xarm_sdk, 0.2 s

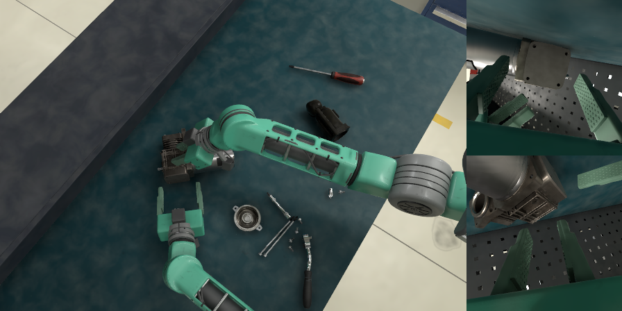R 711 27 117, 56 39 -73, -43 89 15, 34. L 667 85 47, 67 -65 -36, 70 71 2, 90. Base. Camera 354 202 1033, 24 -27 -93, -79 -61 -3
right.set_servo_cartesian([710.6, 26.6, 117.3, 168.1, 41.8, -162.5])
right.set_gripper_position(281)
left.set_servo_cartesian([666.8, 85.0, 46.8, 176.1, 68.8, 131.7])
left.set_gripper_position(738)
base.move(0.0, 0.0, 0.0)

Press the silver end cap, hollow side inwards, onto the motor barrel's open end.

right.set_servo_cartesian([695.8, 20.6, 125.4, 154.8, 35.6, -173.4])
right.set_gripper_position(608)
left.set_servo_cartesian([647.6, 85.2, 61.2, 159.9, 65.5, 109.8])
